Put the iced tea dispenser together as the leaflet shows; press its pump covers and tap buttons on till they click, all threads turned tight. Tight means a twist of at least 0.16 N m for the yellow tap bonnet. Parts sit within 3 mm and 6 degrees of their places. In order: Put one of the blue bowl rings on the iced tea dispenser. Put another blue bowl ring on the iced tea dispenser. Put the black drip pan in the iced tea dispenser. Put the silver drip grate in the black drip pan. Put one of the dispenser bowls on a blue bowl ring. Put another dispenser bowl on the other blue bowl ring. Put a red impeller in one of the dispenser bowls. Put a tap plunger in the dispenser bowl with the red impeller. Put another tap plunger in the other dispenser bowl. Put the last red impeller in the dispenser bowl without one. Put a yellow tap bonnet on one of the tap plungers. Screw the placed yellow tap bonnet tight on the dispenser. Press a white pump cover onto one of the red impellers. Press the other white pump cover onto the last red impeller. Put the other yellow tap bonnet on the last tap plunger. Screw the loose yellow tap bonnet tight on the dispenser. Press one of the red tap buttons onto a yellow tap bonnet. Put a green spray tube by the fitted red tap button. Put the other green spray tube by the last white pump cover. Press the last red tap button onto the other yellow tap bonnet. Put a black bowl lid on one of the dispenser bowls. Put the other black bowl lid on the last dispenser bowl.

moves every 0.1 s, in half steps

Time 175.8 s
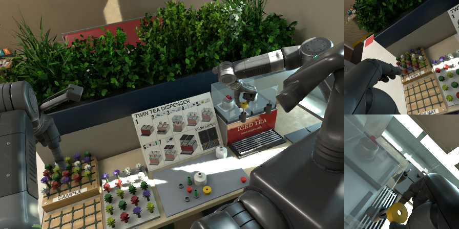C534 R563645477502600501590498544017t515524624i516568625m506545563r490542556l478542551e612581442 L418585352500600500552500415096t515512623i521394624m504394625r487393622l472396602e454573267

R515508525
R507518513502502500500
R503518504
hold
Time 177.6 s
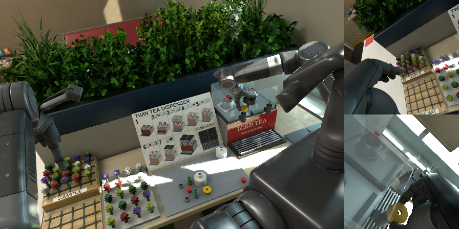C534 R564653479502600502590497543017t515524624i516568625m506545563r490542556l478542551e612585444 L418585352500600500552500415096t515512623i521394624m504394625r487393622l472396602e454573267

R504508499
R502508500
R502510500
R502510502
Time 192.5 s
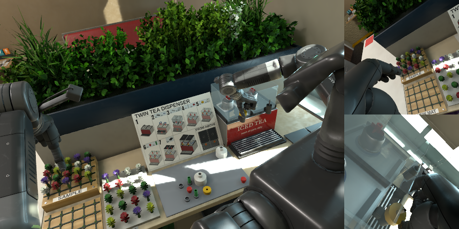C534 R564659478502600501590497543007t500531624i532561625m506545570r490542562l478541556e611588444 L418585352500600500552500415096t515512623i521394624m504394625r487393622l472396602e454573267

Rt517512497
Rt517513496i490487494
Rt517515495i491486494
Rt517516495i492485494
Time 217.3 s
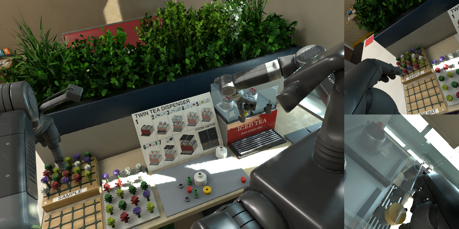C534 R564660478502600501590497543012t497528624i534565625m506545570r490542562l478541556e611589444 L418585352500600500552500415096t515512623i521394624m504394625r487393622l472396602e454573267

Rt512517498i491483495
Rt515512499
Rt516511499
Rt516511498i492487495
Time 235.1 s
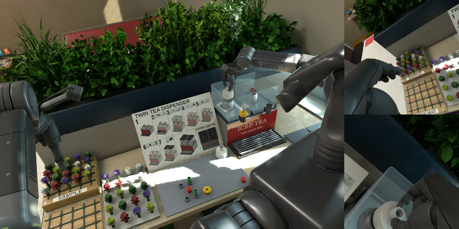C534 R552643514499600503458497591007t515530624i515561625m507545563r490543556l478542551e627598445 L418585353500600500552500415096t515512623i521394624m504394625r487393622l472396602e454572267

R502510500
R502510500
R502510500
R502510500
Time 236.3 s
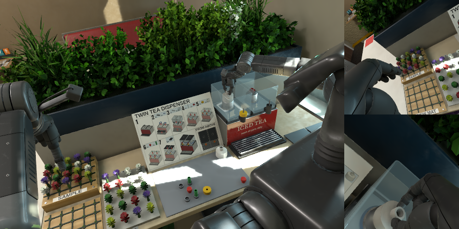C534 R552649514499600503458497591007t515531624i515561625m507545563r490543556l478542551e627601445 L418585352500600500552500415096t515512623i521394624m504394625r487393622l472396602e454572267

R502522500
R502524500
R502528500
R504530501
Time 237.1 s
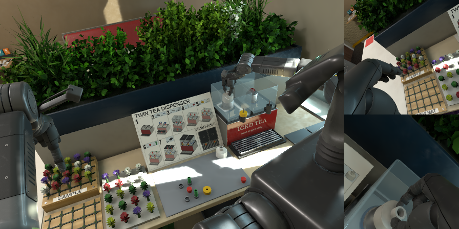C534 R552650514498600504459496591007t516531624i517561626m507545563r490543556l478542551e627602445 L418585351500600500552501415096t515512623i521394624m504394625r487393622l472396602e454572267

R501502504498500498500
hold
Rt501520494i502481493
hold
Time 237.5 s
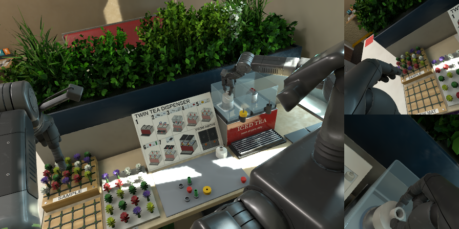C534 R552650514499600503459497591008t516529624i517560625m507545563r490543556l478542551e627601445 L418585352500600500552500415096t515512623i521394624m504394625r487393622l472396602e454572266

hold
R501498496500500498500
R501492496
R501492496500498498500
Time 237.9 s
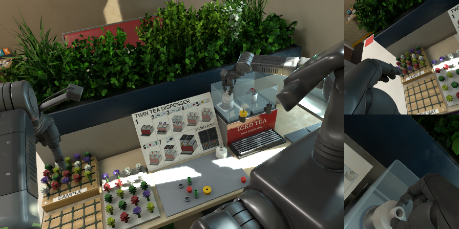C534 R552649514500600503459498591007t516530624i517561626m507545563r490543556l478542551e627600445 L418585353500600500552500415096t515512623i521394624m504394625r487393622l472396602e454572266

hold
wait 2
Rt501510497i501489496
Rt500499500i500499500
Ri500501500
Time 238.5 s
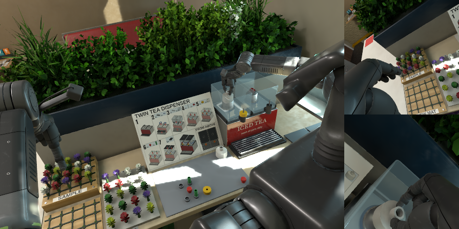C534 R552649514500600503458498591009t516529624i517563626m507545563r490543556l478542551e627600445 L418585353500600500552500415096t515512623i521394624m504394625r487393622l472396602e454572266

Rt500498500i500501500
Rt500498500i500501500
Rt500497500i500501499
R502498500t500494500i500508499m500499504r500499502l500499503
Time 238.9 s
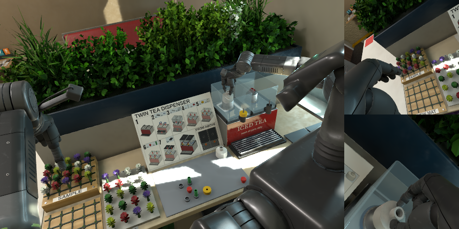C534 R552649514500600503458498591013t516527624i517565626m507545563r490543556l478542551e627600445 L418585353500600500552500415096t515512623i521394624m504394625r487393622l472396602e454572266

Rt500496500i499509499m500499506r500498506
Ri499505499m500500506l501498506
Ri499500500m500500506r500499503l500499503
Rm500500506r500500502l500500503
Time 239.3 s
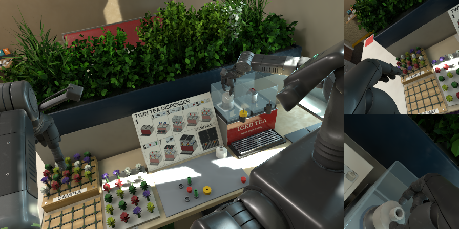C534 R552648514500600503458498591019t515524624i516571625m507544570r490540562l478540556e627600445 L418585353500600500552500415096t515512623i521394624m504394625r487393622l472396602e454572266

Ri499499500r500500502l500500502
hold
Rr500500502
Rr500500502l501500501
Rr500500502
hold
R502494500l500499501
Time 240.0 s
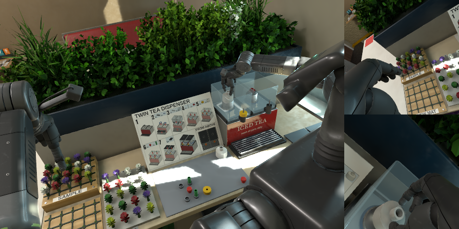C534 R552649514500600503458498591018t515523624i515570625m507544574r490540566l479540559e627600445 L418585353500600500552500415096t515512623i521394624m504394625r487393622l472396602e454572266

R502478500
R500458498t500498500i500502500
R496446489
R487442478
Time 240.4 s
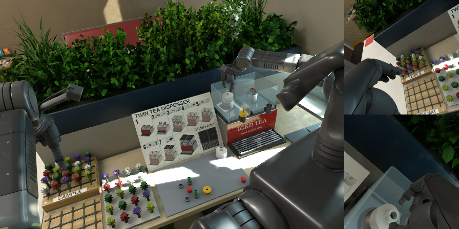C534 R551643513500600503458498591020t515523624i515571625m507544574r490540566l478539560e627598445 L418585353500600500552500415096t515512623i521394624m504394625r487393622l472396602e454572266

R473448457
R458454435
R448472417
R444488405
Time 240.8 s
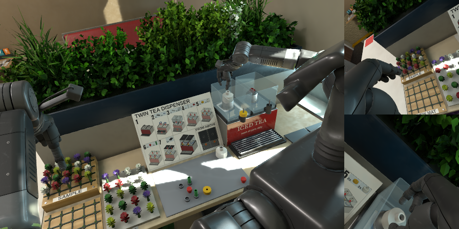C534 R543633501500600503458497591021t515522624i515572625m507544574r490540566l478539560e625594444 L418585353500600500552500415096t515512623i521394624m504394625r487393622l472396602e454572266

R449512400
R455532401e484496501 L502498500
R464554405
R472570412498500500500
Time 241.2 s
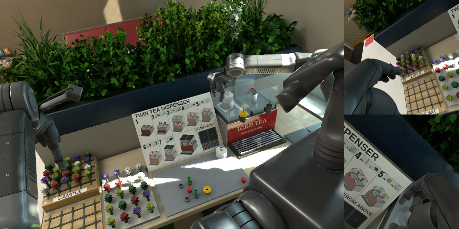C534 R533639482500600503458497591021t515521624i515572625m507544574r490540566l478539560e622594445 L418585352500600500552500415096t515512623i521394624m504394625r487393622l472396602e454572267

R485584426
R495598436
R504606450e499542504
R510610459e496546503
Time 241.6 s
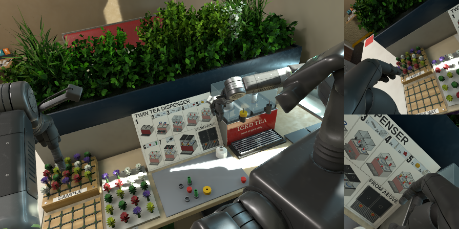C534 R531658469500600503458498591021t515521624i515572625m507544574r490540566l478539560e621601446 L418585352500600500552500415096t515512623i521394624m504394625r487393622l472396602e454572267

R514612471e500550502
R518614476e500558500
R517606484e504552499
R515590493e502544498
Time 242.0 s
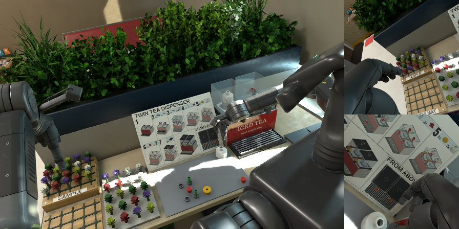C534 R534680463500600502458498591021t515521624i515572625m507544574r490540566l478539560e621611446 L418585352500600500552500415096t515512623i521394624m504394625r487393622l472396602e454572267

R510572498
R506550499
R502524500
R502508502
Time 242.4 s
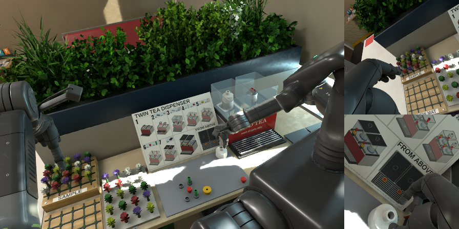C534 R535691463500600502458498591021t515521624i515572625m507544574r490540566l478539560e620617446 L418585352500600500552500415096t515512623i521394624m504394625r487393622l472396602e454572267

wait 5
R502498502
hold
hold
R502514502500500502500
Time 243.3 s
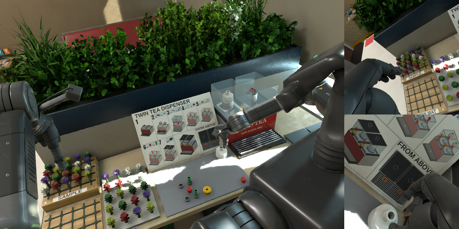C534 R535692463500600502458498591021t515521624i515572625m507544574r490540566l478539560e620617446 L418585352500600500552500415096t515512623i521394624m504394625r487393622l472396602e454572267

R503530504501502504500
R504536501
R502532502
R502518500
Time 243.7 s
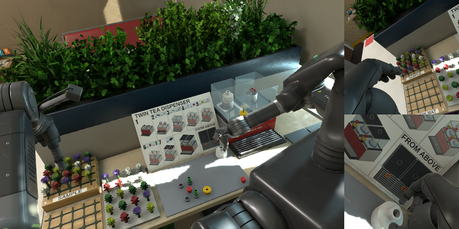C534 R535698464499600503459497591021t515521624i515572625m507544574r490540566l478539560e620621445 L418585352500600500552500415096t515512623i521394624m504394625r487393622l472396602e454572267

R502508500
hold
Rt500503500i500498500
Rt500505500i500496500
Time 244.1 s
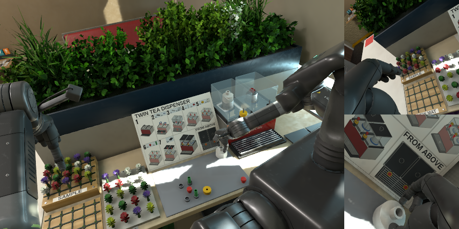C534 R535699463499600503459497591021t515522624i515572625m507544574r490540566l478539560e620622445 L418585352500600500552500415096t515512623i521394624m504394625r487393622l472396602e454572267

Ri500496500
Rt500504500i500496500
Rt500503500i500496500
Rt500503500i500496500
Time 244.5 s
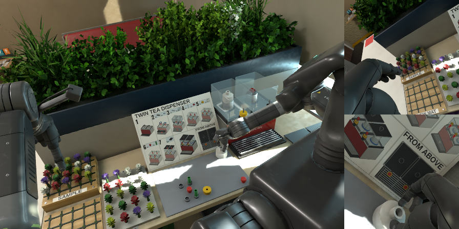C534 R535699463499600503459497591013t516527624i515567625m507544574r490540566l478539560e620622445 L418585352500600500552500415096t515512623i521394624m504394625r487393622l472396602e454572267

Rt499503500i500496500
Rt499504500i500496500
Ri500496500
Rt501500500i500499500
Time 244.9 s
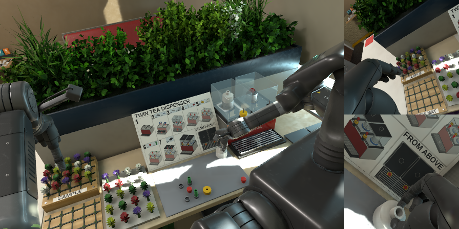C534 R535699463499600503459497591009t515530625i515564626m507544574r490540566l478539560e620622445 L418585352500600500552500415096t515512623i521394624m504394625r487393622l472396602e454572267

Rt501507498i501492498m500500499r500500499l501500499
Rt502515495i503485495m500500497r500500497l501500497
Rt501520493i503481493
Rm500500497r500500497l501500497
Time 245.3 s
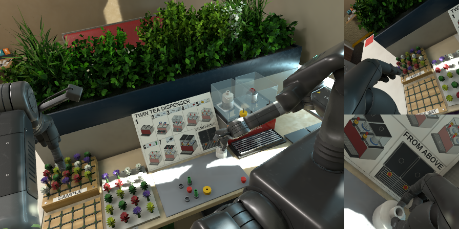C534 R535699464499600503459497591006t515531624i516562625m507544571r490540563l479539557e620622445 L418585352500600500552500415096t515512623i521394624m504394625r487393622l472396602e454572267

Ri503481493m500500497r500500497l501501497
Rt502519494m500500497
Rm500500497r500500497l500500498
Rm500500497r500500497l500500498
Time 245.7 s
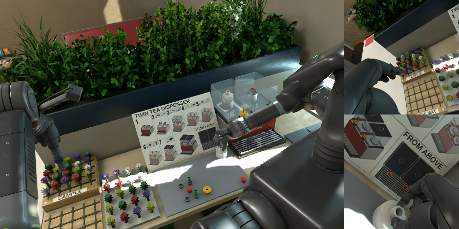C534 R535699463499600503459497591006t515532624i516562625m507544568r490540560l479539554e620622445 L418585352500600500552500415096t515512623i521394624m504394625r487393622l472396602e454572267

hold
Rm500500497r500501498l500501498
R502488502
R502470502e505478503
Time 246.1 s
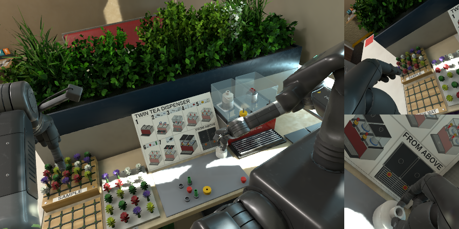C534 R535698464499600503459497591006t515532624i516562625m507544564r490541558l479540552e620622445 L418585352500600500552500415096t515512623i521394624m504394625r487393622l472396602e454572267

R506444501m500501498r499501499l500501499e509464504
R512420498e521454504
R520402498e535450501
R528392496t503518494r500501499l500501499e542446498
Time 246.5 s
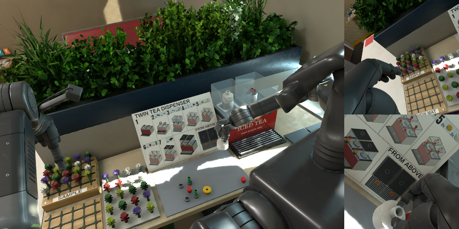C534 R537682463498600503459497591007t515532624i516562625m507545563r490542557l478541551e624614445 L418585352500600500552500415096t515512623i521394624m504394625r487393622l472396602e454572267

R538390498e547446492
R545392499e557448488
R549394502e556452485
R554396503e559456480 Le500500502
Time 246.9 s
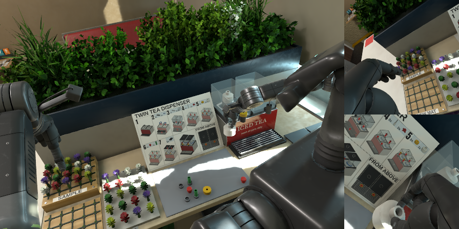C534 R545663463498600503459497591007t516532624i516562625m507545563r490542556l478542550e635603443 L418585352500600500552500415096t515512623i521394624m504394625r487393622l472396602e454572266

R557396509e560458476
R562402512
R565402519
R568406525
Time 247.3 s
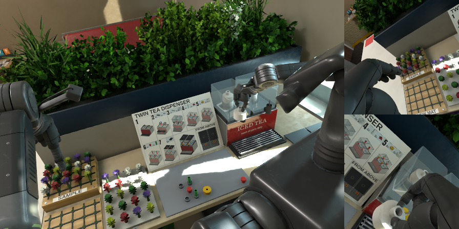C534 R558641466498600503459497591007t516532624i516562625m507545563r490542556l478542550e647597438 L418585352500600500552500415096t515512623i521394624m504394625r487393622l472396602e454572267

R570412535
R570420545
R569428557
R567438568e529492480
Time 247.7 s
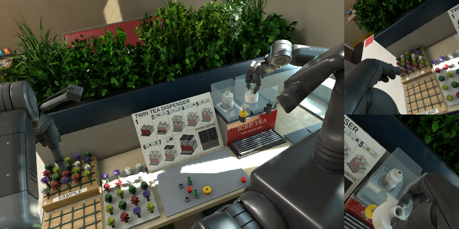C534 R570626473498600503459497591007t516532624i516562625m507545563r490542556l478542550e657595432 L418585352500600500552500415096t515512623i521394624m504394625r487393622l472396602e454572267

R563452581e518492486
R558468592
R549484602
R538500609
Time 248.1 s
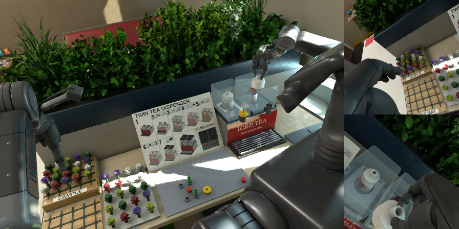C534 R583619493498600502459497591007t516532624i516562625m507545563r490542556l478542550e659594431 L418585352500600500552500415096t515512623i521394624m504394625r487393622l472396602e454572267

R529518611
R520534608
R510548602
R503560597
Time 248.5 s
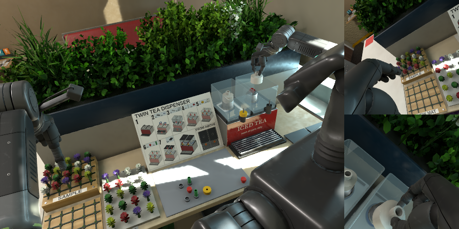C534 R587626515498600502459498591007t516532624i516562625m507545563r490542556l478542550e652596435 L418585353500600500552500415096t515512623i521394624m504394625r487393622l472396602e454572267

R498568582e452514526
R496570562e461516520
R497564537e476516513
R497552517
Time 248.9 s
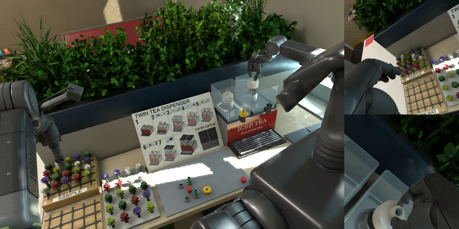C534 R587640526498600502459498591007t516532624i516562625m507545563r490542556l478542550e644599440 L418585353500600500552500415096t515512623i521394624m504394625r487393622l472396602e454572267

R499532504
R500514500500500500500
hold
hold
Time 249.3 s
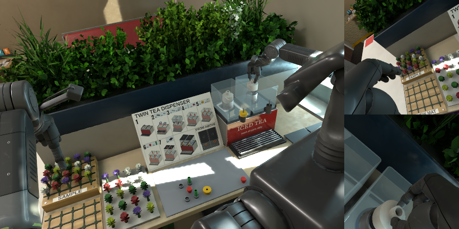C534 R587643526498600502459497591007t516532624i516562625m507545563r490542556l478542550e643600440 L418585353500600500552500415096t515512623i521394624m504394625r487393622l472396602e454572267

hold
hold
hold
R500498498
hold
R500498498
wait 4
R502500498502500500500
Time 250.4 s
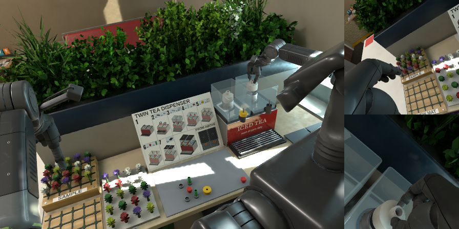C534 R586643526498600502459497591007t516532624i516562625m507545563r490542556l478542550e643600440 L418585353500600500552500415096t515512623i521394624m504394625r487393622l472396602e454572267

R502502498
R502506498502500500500
R502510498
R500512498
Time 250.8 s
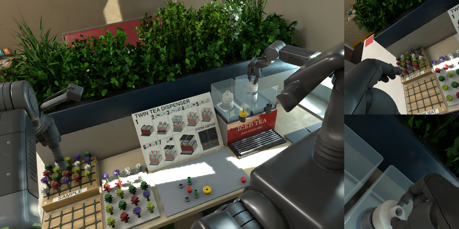C534 R587645526499600503459496591007t516532624i516562625m507545563r490542556l478542550e644601440 L418585353500600500552500415096t515512623i521394624m504394625r487393622l472396602e454572267

R500510500
R500510500
R502510500
R502510498
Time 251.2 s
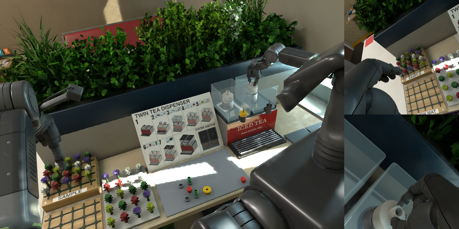C534 R587647526499600503459497591007t516532624i516562625m507545563r490542556l478542550e644602440 L418585353500600500552500415096t515512623i521394624m504394625r487393622l472396602e454572267

R502510500
R500510500
R500510500
R500510498
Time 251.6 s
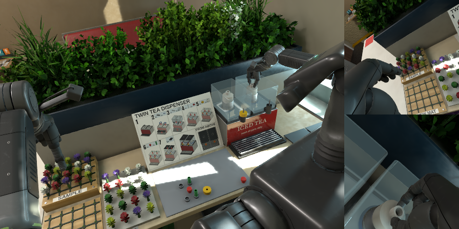C534 R586649526499600503459496591007t516532624i516562625m507545563r490542556l478542550e644603440 L418585353500600500552500415096t515512623i521394624m504394625r487393622l472396602e454572267

R502512498
R502516500
R502520500
R502524500
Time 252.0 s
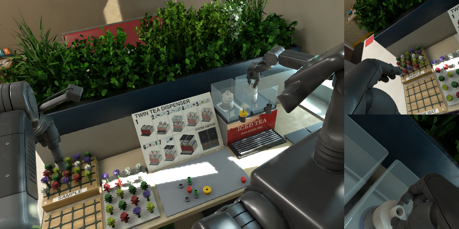C534 R586649526498600504459495591006t516532624i516562625m507545563r490542556l478542550e645603440 L418585352500600500552500415096t515512623i521394624m504394625r487393622l472396602e454572267

R502528500
R502530500
R502534502
R502538502
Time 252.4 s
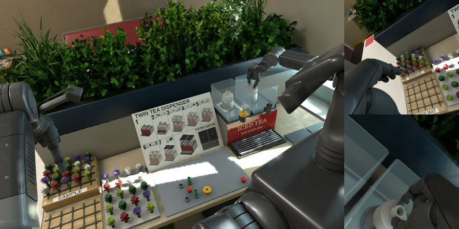C534 R586650526498600505459495591006t515532623i516562625m507545563r490542556l478542550e645604440 L418585351500600500552500415096t515512623i521394624m504394625r487393622l472396602e454572267

R502544502
R501504506500500500500
R501504504498500498500
hold
